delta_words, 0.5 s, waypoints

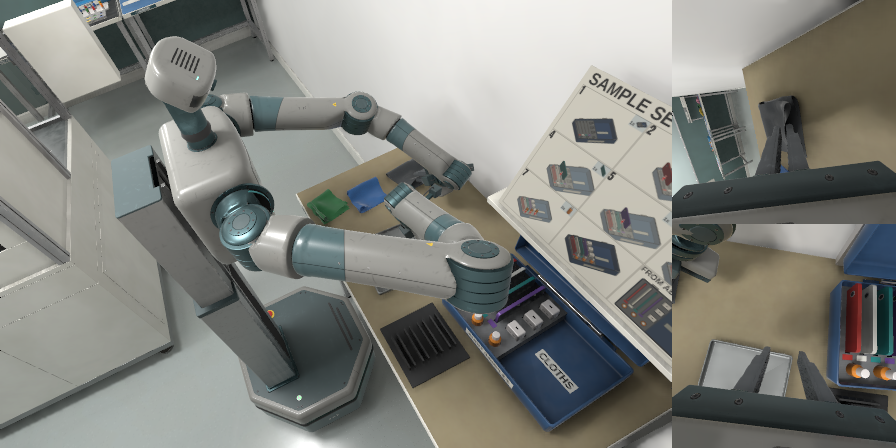R 101 976 676, 28 95 13, 41 0 -91, 51. L 108 1044 1027, -34 64 69, 28 77 -58, 10. Base. Camera 1078, -14 77 63, 98 18 0

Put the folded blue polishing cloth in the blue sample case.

R right 0 tipaway 0 L right 2 up 3 near 4 tipnear 1 open 10
